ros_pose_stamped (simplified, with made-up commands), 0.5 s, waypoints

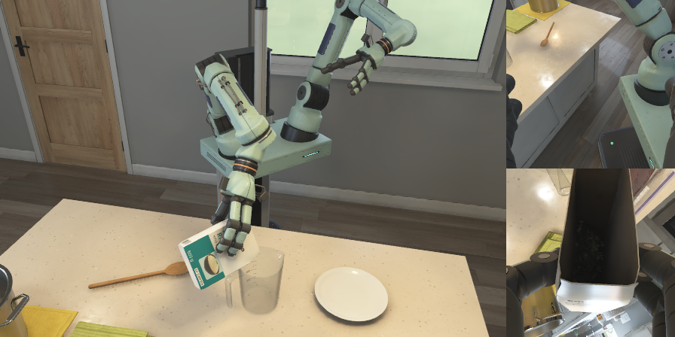R 753 -617 238, 35 -57 -74, 90 -2 44, 43, tips 0 -32 176, 15 33 178, -15 33 178. L 387 61 430, -17 -85 -50, -98 17 5, 152, tips 0 92 177, 15 -91 178, -15 -91 178. Camera 1475 -984 906, -73 46 -50, 53 85 0
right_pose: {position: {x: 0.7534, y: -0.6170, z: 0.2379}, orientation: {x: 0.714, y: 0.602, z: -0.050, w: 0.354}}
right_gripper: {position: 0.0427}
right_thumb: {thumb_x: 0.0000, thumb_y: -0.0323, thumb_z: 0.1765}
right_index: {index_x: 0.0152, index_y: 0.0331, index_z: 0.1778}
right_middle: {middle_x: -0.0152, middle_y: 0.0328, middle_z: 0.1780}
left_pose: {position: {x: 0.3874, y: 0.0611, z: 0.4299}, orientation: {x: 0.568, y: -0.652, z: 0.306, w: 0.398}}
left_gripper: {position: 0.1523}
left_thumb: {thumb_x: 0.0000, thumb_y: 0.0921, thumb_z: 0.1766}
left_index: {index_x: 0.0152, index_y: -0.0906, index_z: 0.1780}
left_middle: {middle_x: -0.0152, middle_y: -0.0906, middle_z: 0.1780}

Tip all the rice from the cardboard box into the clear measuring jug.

right_pose: {position: {x: 0.7563, y: -0.6191, z: 0.2380}, orientation: {x: 0.695, y: 0.613, z: -0.072, w: 0.370}}
right_gripper: {position: 0.0278}
right_thumb: {thumb_x: 0.0000, thumb_y: -0.0209, thumb_z: 0.1735}
right_index: {index_x: 0.0152, index_y: 0.0242, index_z: 0.1760}
right_middle: {middle_x: -0.0152, middle_y: 0.0249, middle_z: 0.1761}
left_pose: {position: {x: 0.3871, y: 0.0612, z: 0.4301}, orientation: {x: 0.568, y: -0.652, z: 0.306, w: 0.398}}
